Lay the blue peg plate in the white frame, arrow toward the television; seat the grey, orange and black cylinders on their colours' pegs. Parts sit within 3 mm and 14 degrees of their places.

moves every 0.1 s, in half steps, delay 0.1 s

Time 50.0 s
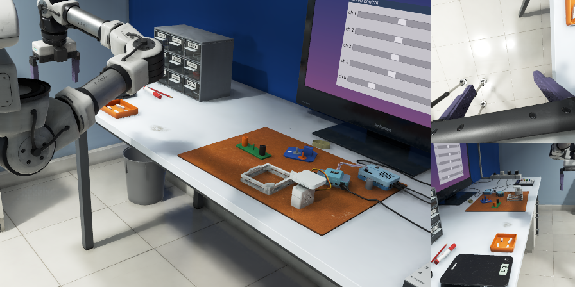C523 R392609599491599513575498566110e464571535

hold
B502502500
B505506500
B511513500
B517520500
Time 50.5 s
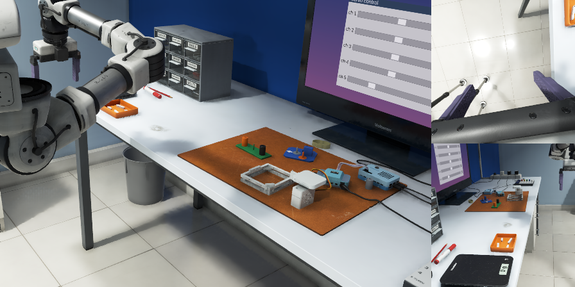C523 R393608604491599513575498566110e465571538

B522526500
B527531500
B530535499
B533538499
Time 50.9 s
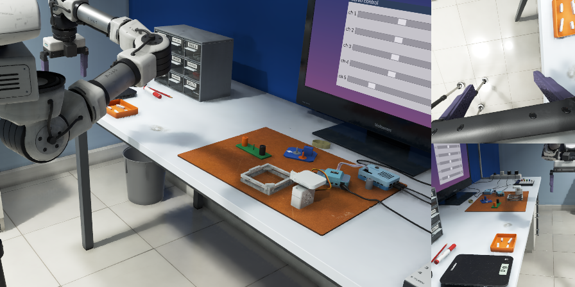C523 R397608621491599513575498566110e468571554

B535541500
B537543500
B537543500
B536542499
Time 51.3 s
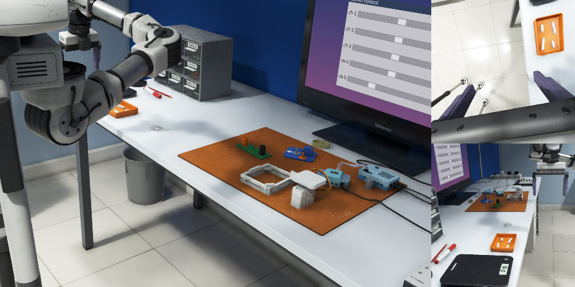C523 R402609641491599513575498566110e474571577

B534539499
B532537499
B528533500
B524529500
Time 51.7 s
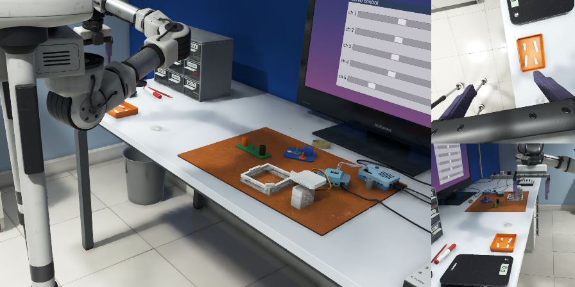C523 R407609663491599513575498566110e478571597

B520523500
B515517500
B509510500
hold
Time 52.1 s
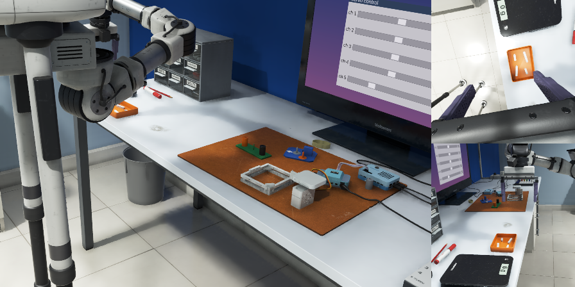C523 R409609671491599513575498566110e481571607

hold
hold
hold
hold
hold
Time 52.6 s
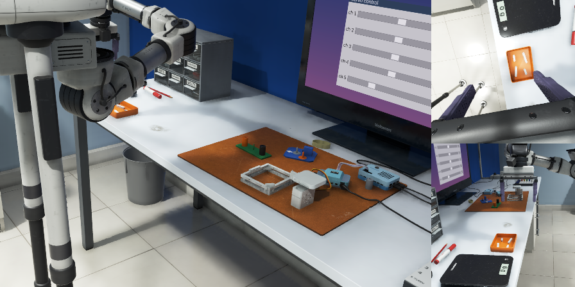C523 R409609671491599513575498566110e481571606

R521502492501504502495
R545506482504508502490
R575512470505514504500
R595514463506518506490
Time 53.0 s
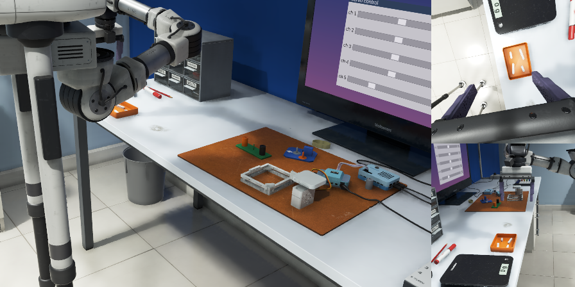C523 R420610667490598516580498560094e489573600

R610516458507520507500
R615516455509520506495
R616518452508520505500
R616518452508522505494e566534394
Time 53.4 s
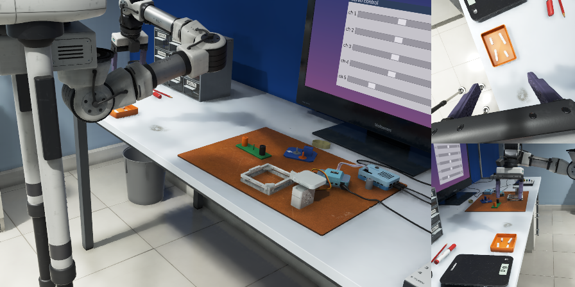C523 R444614657489596524588498548083e506578580

R617518454508522505500e558542392
R617518454508522505495
R617518454508520505500
R617516454509520504495
